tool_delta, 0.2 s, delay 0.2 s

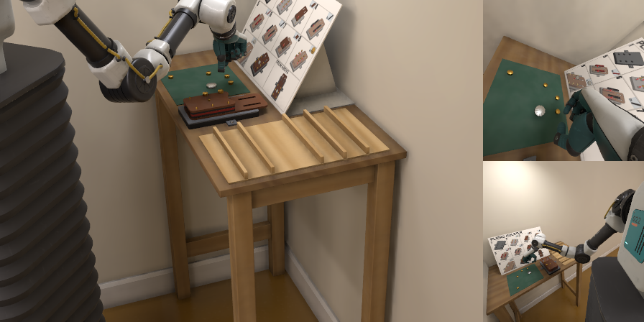R -73 796 1874, -1 100 0, 20 1 98, 8, tips 18 30 106, 18 64 108, 6 43 74, -10 40 66, -21 39 60. Base. Camera 851, -2 50 87, 100 4 0

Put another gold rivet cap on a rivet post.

R493542532499499508501t500500500i500500500m500500500r500500500l501500499 B500500500
